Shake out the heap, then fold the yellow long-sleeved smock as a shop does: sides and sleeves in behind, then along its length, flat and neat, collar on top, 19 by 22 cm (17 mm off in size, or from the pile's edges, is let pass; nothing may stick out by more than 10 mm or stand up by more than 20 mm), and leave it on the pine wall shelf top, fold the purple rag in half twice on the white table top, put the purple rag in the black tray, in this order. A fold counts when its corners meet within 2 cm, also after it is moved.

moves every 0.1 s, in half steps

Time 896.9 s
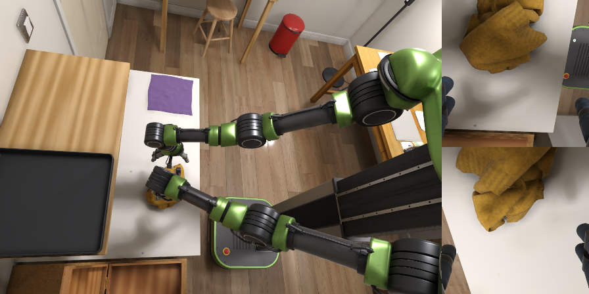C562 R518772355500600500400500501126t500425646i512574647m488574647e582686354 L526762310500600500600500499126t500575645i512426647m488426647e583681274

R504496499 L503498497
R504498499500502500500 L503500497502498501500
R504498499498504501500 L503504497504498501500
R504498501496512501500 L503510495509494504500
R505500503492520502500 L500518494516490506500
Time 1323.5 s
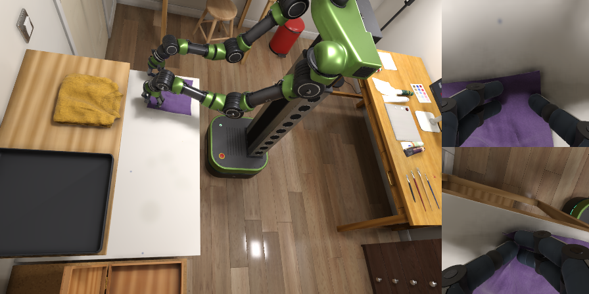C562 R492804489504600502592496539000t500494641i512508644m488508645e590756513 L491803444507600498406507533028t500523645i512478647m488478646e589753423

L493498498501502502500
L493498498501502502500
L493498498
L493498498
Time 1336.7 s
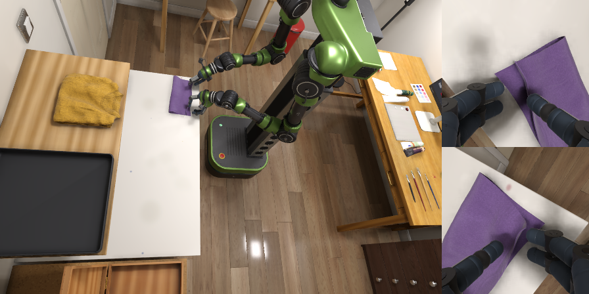C562 R543800484452588500570538560024t500478646i512520646m488520646e658766534 L544800442452588496426462555024t500521645i512480646m488480647e664766405

R531496500502498499500 L532496502
R531494500 L531494500
R529492500 L529492500
R528492503 L527490501499500498500
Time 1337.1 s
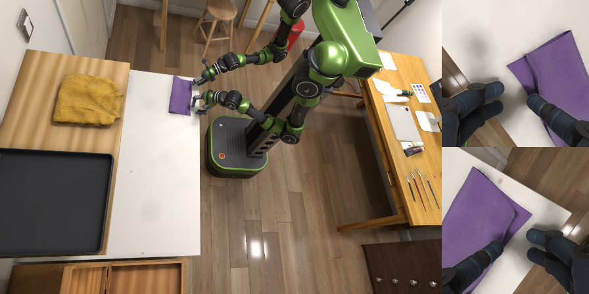C562 R548799484452588501570537561024t500478646i512520646m488520646e661765537 L549799442453588497426462556024t500521645i512480646m488480647e668764402

R521488502501498498500 L521488502499502496500
R516486500500496494500 L517486502498504494500
R512484499501494489500 L513484501497506490500
R508480500503494487500 L509482502496506487500
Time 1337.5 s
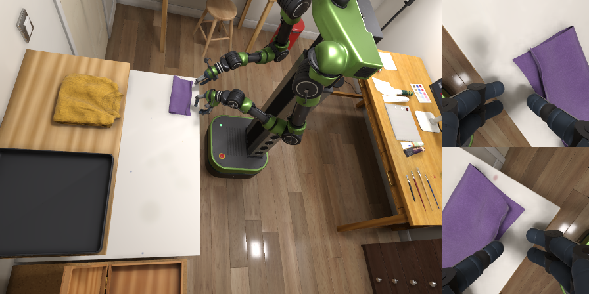C562 R551797484455589500570535562024t500478646i512520646m488520646e662764538 L552797442455589497426465558024t500521645i512480646m488480647e670764402

R508476500505492486500 L506476500496508485500
R506472498504492484500 L504472501498508484500
R504468499504492484500 L504468501498508484500
R504468499504492484500 L505468503496508485500
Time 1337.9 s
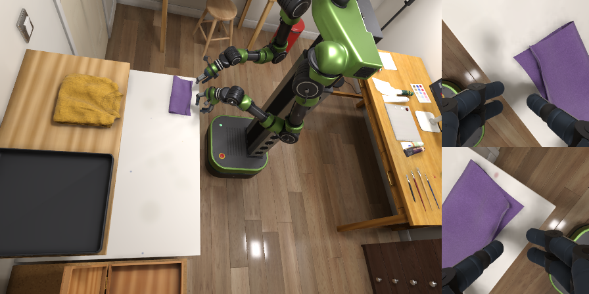C562 R552793484462593501570528566024t500478646i512520646m488520646e659766535 L553793442463593497426473562024t500521645i512480646m488480647e666765404

R504472499505492488500 L502472501497508488500
R502480499504494491500 L502480501498506492500
L501488502
L502494499
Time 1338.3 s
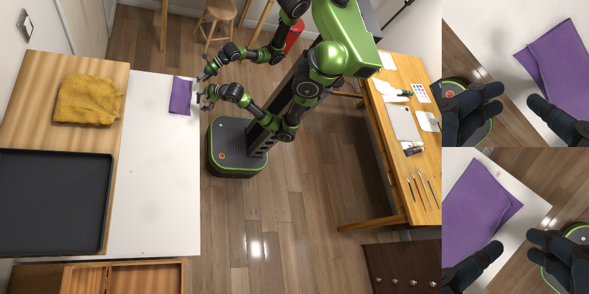C562 R552789484468595501569522569024t500478646i512520646m488520646e656767533 L553790442468595497427478565024t500521645i512480646m488480647e662766406

R502496499 L502496499499500498500
L502498499
hold
R502500499
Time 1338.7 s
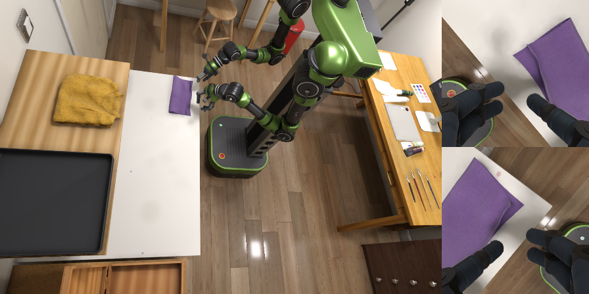C562 R552789484468595501569522569024t500478646i512520646m488520646e655767532 L553789442469595496427478565024t500521645i512480646m488480647e661766406

hold
hold
R502502499 L501500502
hold
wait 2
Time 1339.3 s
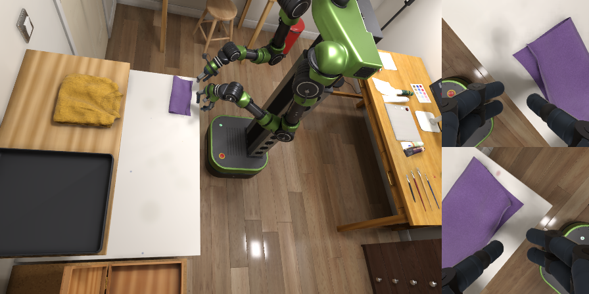C562 R552789484468595501569522569024t500478646i512520646m488520646e655767533 L553789443469595496427478565024t500521645i512480646m488480647e661766406

R496498499499502498500m500501500 L494500500
R489498499499502496500 L485500500501498498500
R477498498498506492500 L471500502502494493500
R466500497499508490500 L457500503503492489500
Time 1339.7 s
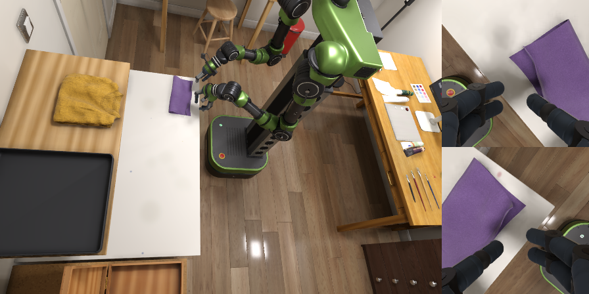C562 R550789484471596501571521568025t500478646i512520646m488520646e653767531 L550790443471596497425480563024t500521645i512480646m488480647e659767407

R460500497498510486500 L449500504503490487500
R458502497498510486500 L447502504504490484500
R460502497498510484500 L449502504504488484500
R462504496498510486500 L451504503504488484500
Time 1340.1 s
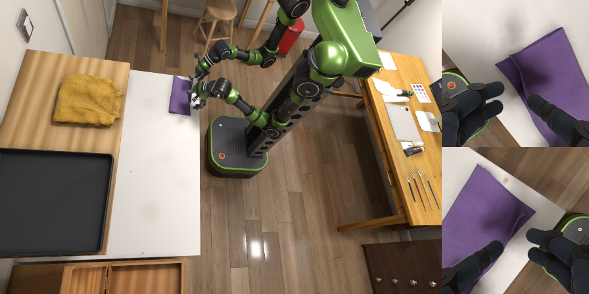C562 R543790483479598502576515563025t500478646i512520646m488521646e643769526 L542790443480598497420485558024t500521645i512480646m488480647e646769412

R462504496498512486500 L455504502502488485500
R463506496498512486500 L457506502502490485500
R464506498498510484500 L459506501503490487500
R466508499498510484500 L461508501503490487500
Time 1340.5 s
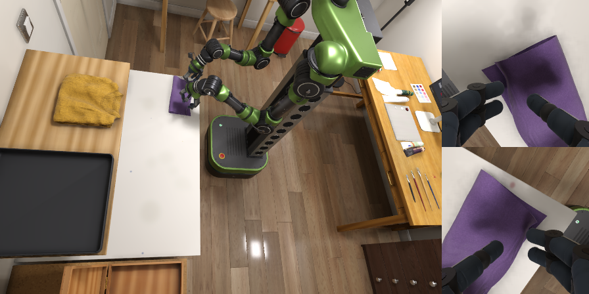C562 R537791482488599501581509558025t500478646i512520646m488521646e634769522 L534792444488599498416491553024t500521645i512480646m488480647e635769415

R466512499498510484500 L463512500502488485500
R468518498498512486500 L465518501502488485500
R468526498500512485500 L469528500502488485500
R471534500500510485500 L473534499502490485500
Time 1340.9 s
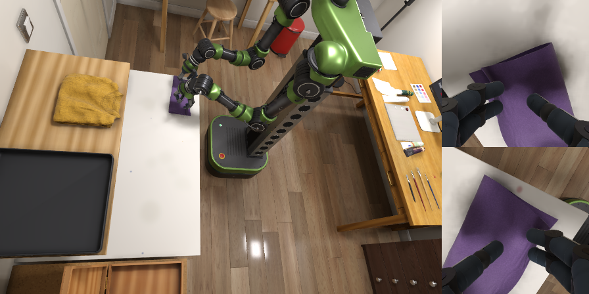C562 R532795482497600501585502553025t500478646i512520646m488521646e626768519 L529795444498600498412499547024t500521645i512480646m488480647e626768417

R477532500501508487500 L479532498501492487500
R485524500500506492500 L485524498500494492500
R494516500 L492516500
R498510501 L498510501
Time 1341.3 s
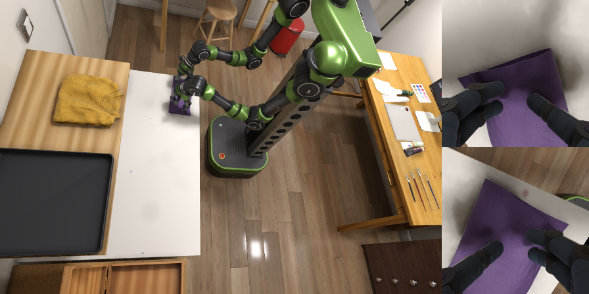C562 R529799482502600501587497550025t500478646i512520646m488521646e622767518 L526800444503600499410503544024t500521645i512480646m488480647e622767418

R500510500 L500510500500500500500
R502512499500500500500 L502512499
R502514499 L502514499
R502516499 L502516499
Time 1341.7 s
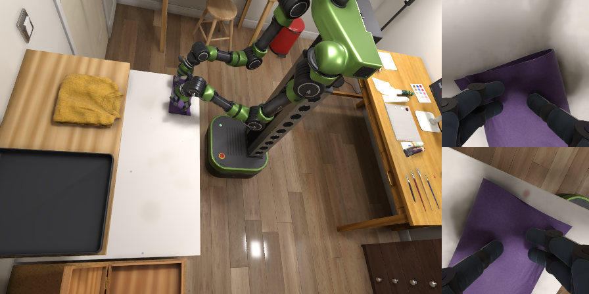C562 R529801482502600501587497550025t500478646i512520646m488521646e622767518 L526802444503600499410503544024t500521645i512480646m488480647e622767418

R502516499 L502516499
R502514499 L502514501
R502512499 L502512501
R502510499 L502510501
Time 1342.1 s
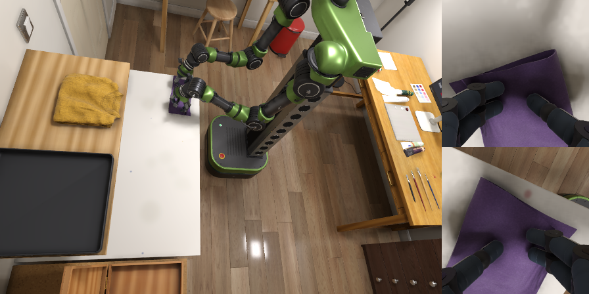C562 R529804482502600501587497550025t500478646i512520646m488521646e622768518 L526804444503600499410503544024t500521645i512480646m488480647e622767417

Lt500501500
R502504501
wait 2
Lt500502501i500500501
L506504500
Rt500499500 L508506500
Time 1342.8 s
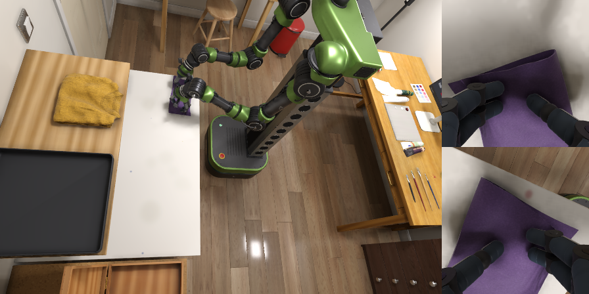C562 R529804482502600501587498550024t500479645i512520646m488521646e622768518 L526804444502600499410502544024t500521645i512480647m488480647e623767417

L510506499t500502501
L513506501
L515506500
L515506502
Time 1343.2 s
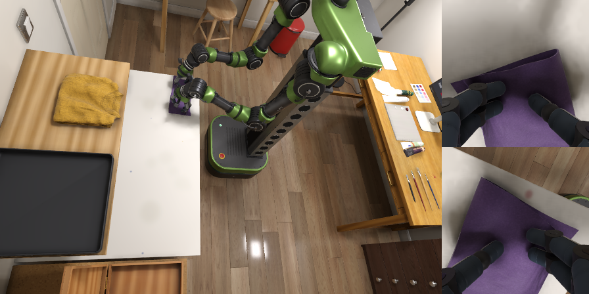C562 R529804482502600501587498550024t500479645i512520646m488521646e622768518 L527804443502600499410502544026t500523646i512481647m488480646e624767417

L515506502
Rt500499501 L515506502i500498500
Lt500498500
Ri500501500
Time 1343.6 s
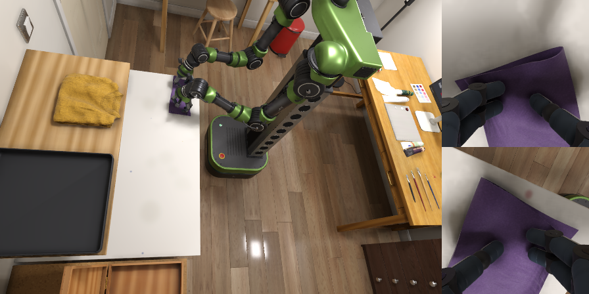C562 R529804482502600501587498550024t500479645i512520646m488521646e622768518 L528804444501600499410502544027t500524646i512480647m488480646e625768417

Lt500497500
Lt500496500
hold
Ri500500501 Lt500496500
Rt500498500i500499500 Lt500496499
Rt500496500i500502500m500502500 L508508500t500498499i500498500m500498500
R505504503t500495501 L510508497
R507504502t500493501i500505500m500504500 L512506497t500501499i500496500m500496500
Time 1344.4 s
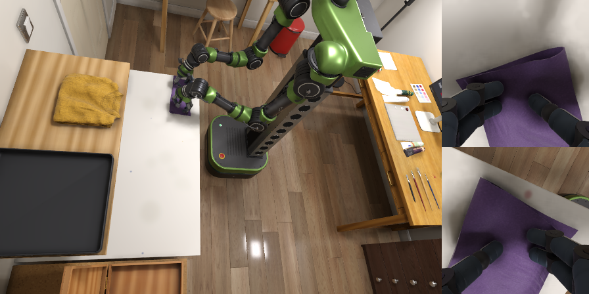C562 R529804482502600501587498550027t500478645i512521646m488522646e623768518 L529804444501600499410502544028t500523646i512478646m488478646e625768417

R507502504t500493501i500506500 L513506496t500501500i500496500
R507504504t500490501i500507500m500504500 L513506496t500503500i500494500m500496500
R507504504t500491501i500506500 L513506496t500503500i500494500m500496500
R507504504t500489500i500507500m500504500 L513506496t500504500i500492500m500494500
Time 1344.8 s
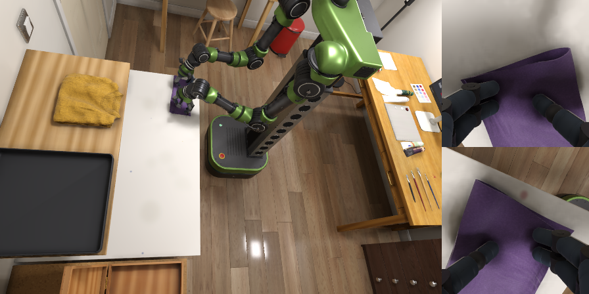C562 R530804483502600501587498550036t500473645i512528646m488526646e623768519 L530804443502600499410502544037t500528645i512473646m488475646e627768417

R507504502t500490501i500506501 L513506496t500504500m500494500
R507504502t500489500i500507500m500504500 L513506496t500505500i500492500m500493500
R507502502t500490501m500504501 L512506499m500493500
R507504504t500489501i500507501m500506501 L512506499t500504500i500494500m500492500
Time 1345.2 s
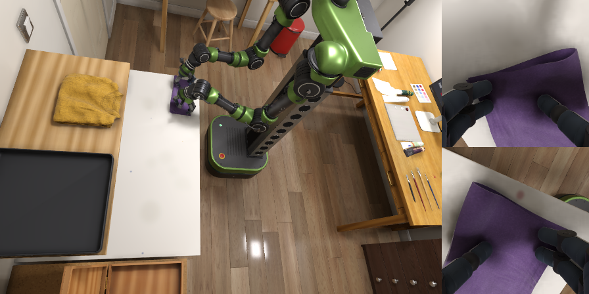C562 R531804483502600501587498550048t500466645i512533646m488529646e624768519 L531804443502600499410502544049t500533645i512466646m488468646e628768416

R507504504i500506501m500507501 L512506499t500503500
R507504504t500490500i500506500m500509500 L512506499t500503501i500496501m500495501
R507504504m500509500 L510506499t500497500i500501500m500501500
R507504504t500491500i500506500m500510500 L508506500t500490498i500508499m500508499
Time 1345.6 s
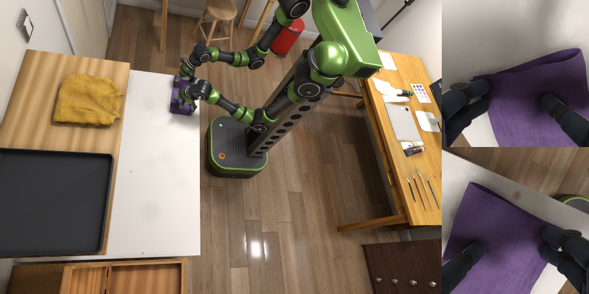C562 R532804484502600501587498550061t500458645i512538646m488534646e625768519 L532804442501600499410502544055t500536645i512464646m488465646e629768416

R507502504t500498500i500503500m500503500 L508506500t500481496i500515498m500515498
R507504504t500507500i500496500m500495500 L508506500t500476494i500518497m500518497
Rt500516498i500489499m500487499 Lt500484496i500513498m500513498
R504506501t500525495i500482497m500481496 L502504499t500494499i500508499m500508499
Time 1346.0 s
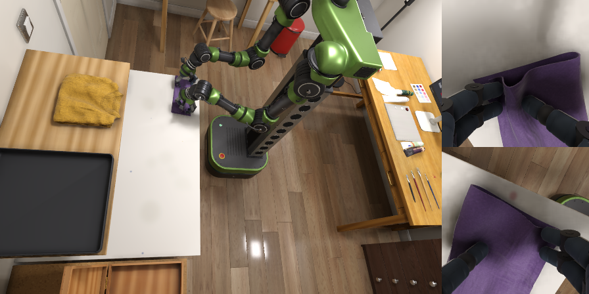C562 R532804484502600501587497550049t500466645i512533646m488531646e626768519 L533805442503600499410503544017t500514640i512480644m488480644e630768416

Rt500522495i500483497m500482496 L500504500t500501503i500503501m500503501
Rt500512498i500488498m500487498 Lt500504503i500500501m500501501
Rt500502501i500494500m500494501 Lt500504503i500499502m500500502
Rt500498502i500497501m500498502
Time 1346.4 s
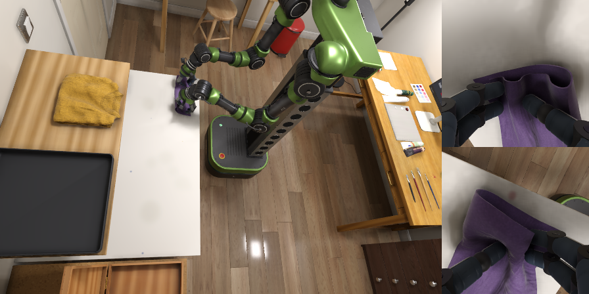C562 R533805484502600501587497550020t500481642i512521644m488516644e626768519 L533804442503600498410503544020t500517643i512480645m488480645e629768416

Rt500497502i500499502m500500502 Lt500504502i500499501m500500501
Rt500497502
Ri500500501 Li500499501
Rt500498501i500500501m500501501
Lm500499501
Rt500498501i500501501
hold
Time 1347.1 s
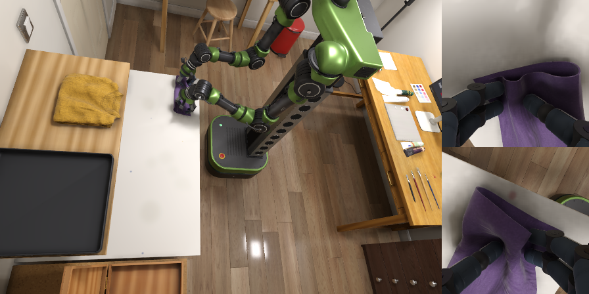C562 R532804484502600501587497550024t500477645i512521646m488516645e626768519 L533804442503600499410503544021t500518644i512480646m488480646e629768416

Rm500502501 L500506500t500504502
R501502502i500501501m500503501 L500504500t500505502i500498501m500498501
R498498501i500502501m500506501 L500502500t500506502m500497501
R498496501t500499501 L498500501i500498501
R498496501i500502501m500506501 L498498499t500507502i500497501
R498494501i500502501m500505501 L498496499t500507501m500497500
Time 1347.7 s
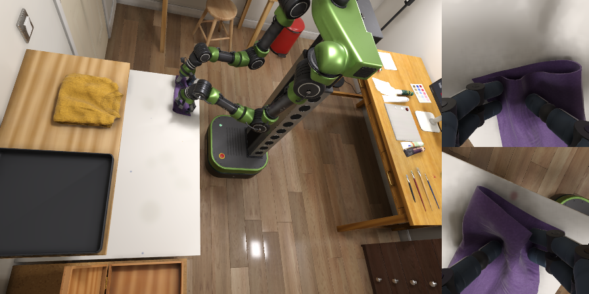C562 R532804484502600501587497550028t500476645i512522646m488521646e625768519 L533804442503600499410503544025t500520645i512478647m488478646e629768416

R498490501t500499500m500504501 L499492498t500507501m500498500
R500486500m500502500 L500488500
R502480501m500499500 L502482499
R504472501m500499500 L504472501t500499500
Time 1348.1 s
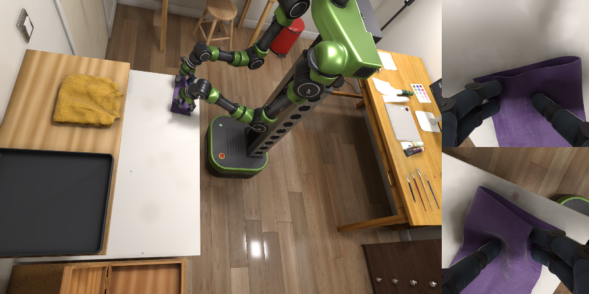C562 R532802484502600501587497550031t500475645i512523647m488524647e625768519 L532802442503600499410503544033t500527646i512477647m488477646e628768416

R506464500 L506464500t500498500i500501500m500501500
R508462500501498504500 L509462502501502504500
R510462499500496508500 L511462501500504508500t500498500
R516466500500492515500 L517466502498508515500
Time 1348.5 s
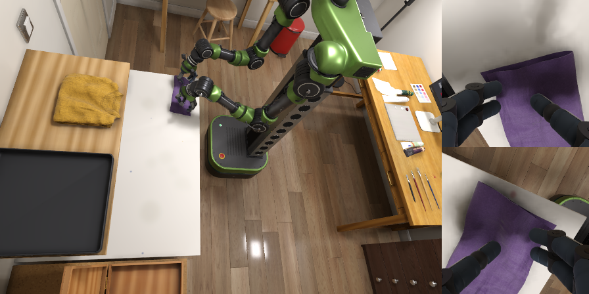C562 R533796484500600501586499551030t500475645i512523647m488523647e625768519 L533797442501600499411501545030t500525646i512477647m488477646e628768416

R525470501501490520500 L525470501497510519500
R534474501500488523500 L534472501498512523500
R542476501501488525500 L540474501498514523500
R546478502501486525500 L546478502498514523500
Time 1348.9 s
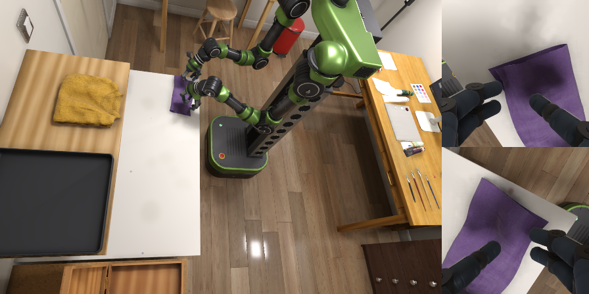C562 R537792484488599501582509556030t500475645i512523647m488523647e633769522 L538792443489599498414491551029t500524646i512477647m488477646e637769414

R546482502502488522500 L546482502498512521500
R540488501500490516500 L539488499498510517500
R528494503501494512500 L529494500499506513500
hold
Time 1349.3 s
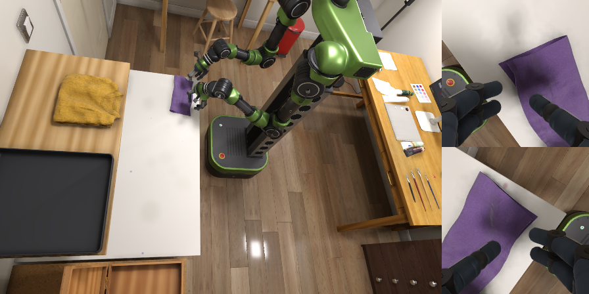C562 R543789485477597501577517561030t500475645i512523647m488523647e644769526 L544790443478598498419483556029t500524646i512477647m488477646e648769411

R506498500
hold
L502498499
hold
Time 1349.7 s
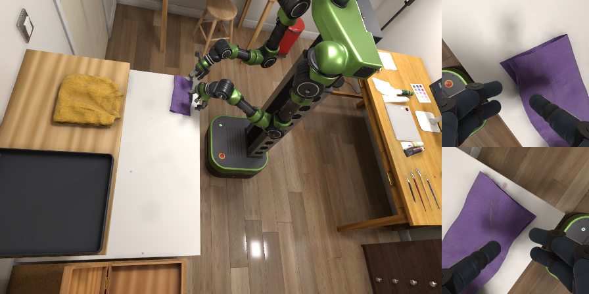C562 R544789485476597501577518561030t500475645i512523647m488523647e645769527 L544790443477597498419482556029t500524646i512477647m488477646e649769411

hold
hold
R501498502500496500500t500497500i500503500m500503500 L503498495t500501500i500499500m500499500
R497496503499492498500 L503496489
R489494505501486496500t500498500 L504492476498502501500
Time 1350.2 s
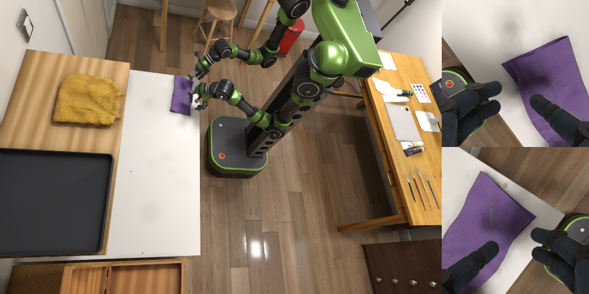C562 R543789485477597500575518563035t500473645i512526647m488525647e645769526 L545789442477597498419482556031t500525646i512477647m488477646e650769411

R482490509505478495500 L504488463
R476490511506472492500 L505486451
R472490512508466492500 L505484443499502498500
R472490512508464490500 L506484440499504498500
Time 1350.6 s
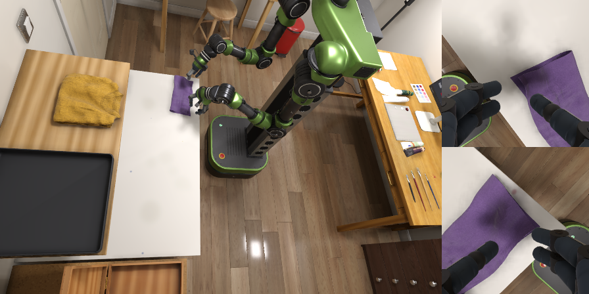C562 R539788487481598501565512575036t500473645i512526647m488526647e638769524 L545787434477597498420482557031t500525646i512477647m488477646e651768411

R472492512508462490500 L504484441499504498500
R475494509508462490500 L503486443499504498500
R477498506506462490500 L502486446499504498500
R478500504506462490500 L502488448498504499500
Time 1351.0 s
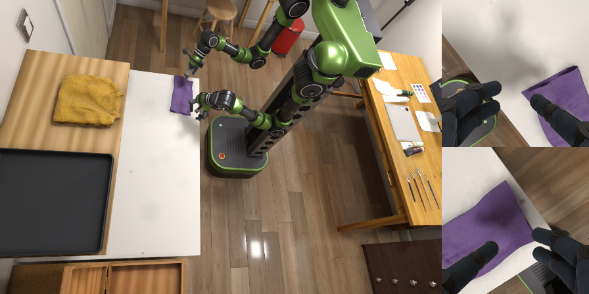C562 R535787488487599501548505588036t500473645i512526647m488526647e628768521 L545785424478598498421483559031t500525646i512477647m488477646e651768413

R478504502503462489500 L500488448498504499500
R480508501503462489500 L499490451497506497500
R482514503503462489500 L497490451
R482518503503460489500 L495492452499506496500
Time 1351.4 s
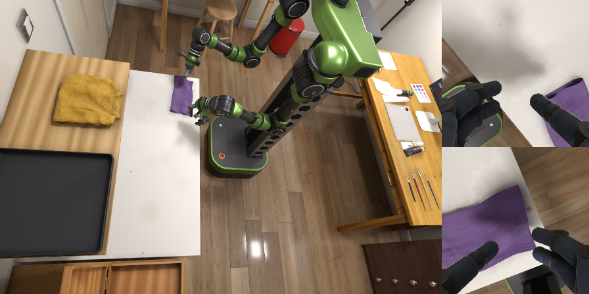C562 R532789488493600501527501596036t500473645i512526647m488526647e620767520 L545783416480598498423485562031t500525646i512477647m488477646e648769414

R484522502503462489500 L495492454
R485522500501464489500 L495492460499506496500
R489522499502468491500 L497494466
R494518500502476493500 L497496474
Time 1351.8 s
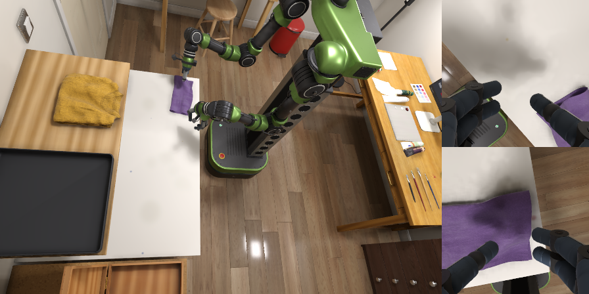C562 R529793488499600501507499600036t500473645i512526647m488526647e612765519 L544782409481598498424487564031t500525646i512477647m488477646e644769414

R496512501501484496500 L497498482
hold
hold
R501500502500498500500
hold
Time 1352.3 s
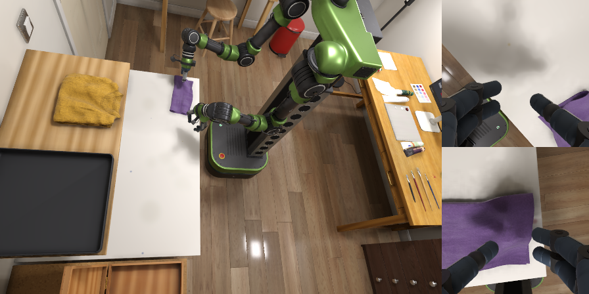C562 R529794489500600502502498600036t500473645i512526647m488526647e610765519 L544782407481598498424487564031t500525646i512477647m488477646e643769414

R502498499 L502498499500502500500
R502498499
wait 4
R502498501
hold
hold
R501500502
R501502504
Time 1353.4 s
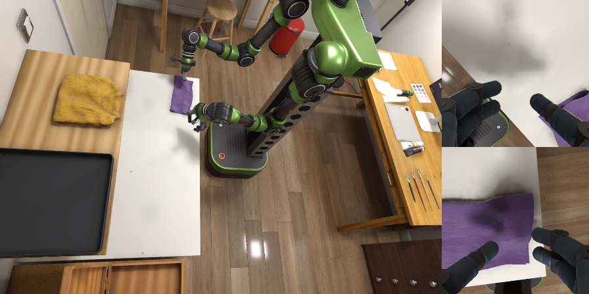C562 R529794489500600502502498600036t500473645i512526647m488526647e610765519 L544782407482598498425487565031t500525646i512477647m488477646e642769414

R502506508
R505510511
R505514511
R505516509
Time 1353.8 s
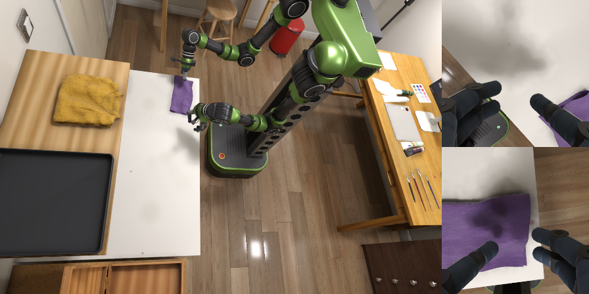C562 R529796490500600502502498600036t500473645i512526647m488526647e611765519 L544782407482598498425487565031t500525646i512477647m488477646e642769414

R504516507
R504516507
R504516505
R503516503
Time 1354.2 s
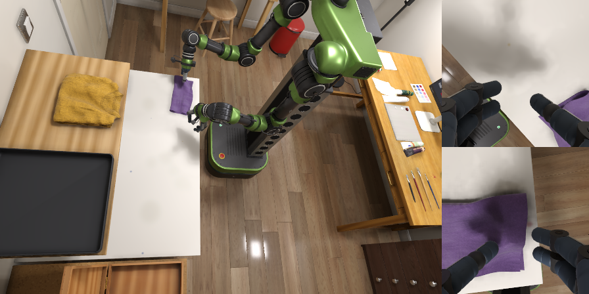C562 R529799491500600502502498600036t500473645i512526647m488526647e612765520 L544782407482598498425487565031t500525646i512477647m488477646e642769414

R502516499
R501516498
R501516496
R503516495
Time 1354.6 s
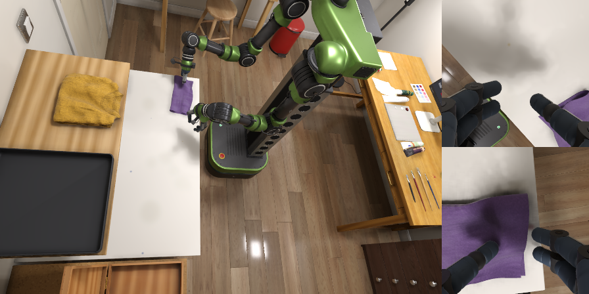C562 R529802491500600502502498600036t500473645i512526647m488526647e613765520 L544782407482598498425487565031t500525646i512477647m488477646e642769414

R503516495
R503516495
R501512496
R501508498
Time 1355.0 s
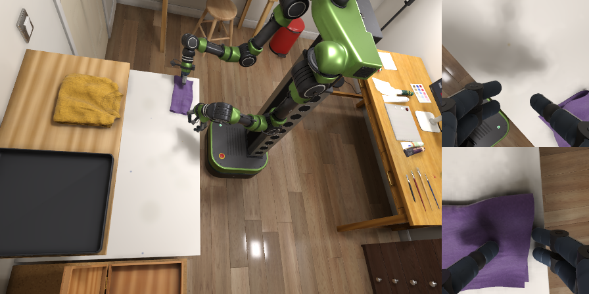C562 R529804490500600502502498600035t500474645i512526647m488526647e613766520 L544782407482598498425487565031t500525646i512477647m488477646e642769414

hold
hold
Rt500498501
hold
Rt500497501
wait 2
R501504498t500501500i500497499m500497499
